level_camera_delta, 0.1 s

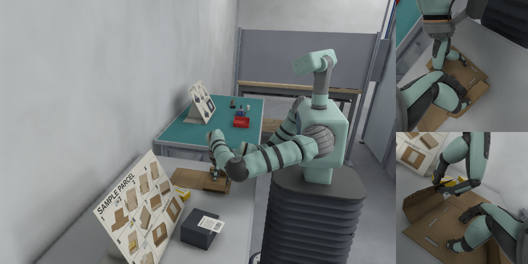R 131 772 1211, -12 94 -33, -97 -5 23, 48, tips 14 9 104, 18 68 106, 4 71 104. L 99 714 1140, -13 83 -54, -19 -56 -81, 0, tips 13 -30 103, 17 -43 104, 3 -43 105. Base. Camera 787, 1 38 92, 100 -2 0

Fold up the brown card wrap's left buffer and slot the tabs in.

R500509499500500500499t499501500i500501500m499499501 L500497501502500499502t500501500i500498500m500498500 B500500500
